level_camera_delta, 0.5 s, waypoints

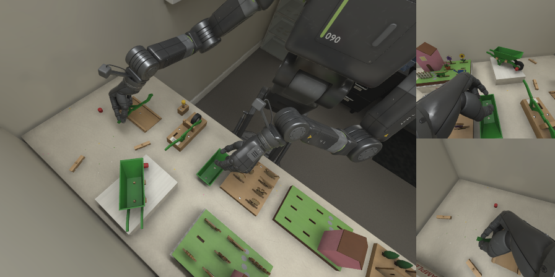R -230 584 380, -3 80 -60, -76 37 54, 0, tips 15 33 124, 16 52 126, 7 44 65, -10 41 57, -22 40 52. L 112 541 235, -49 83 26, 47 0 88, 13, tips 15 -27 124, 16 -67 126, 6 -43 75, -10 -40 66, -21 -39 60. Base. Camera 1457, 12 87 48, 99 -13 0

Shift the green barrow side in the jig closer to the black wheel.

R540471480475502464499t501512497i502488495m500501498r500502499l500502498 L500500500t500500500i500500500m500500500r500500500 B500500500
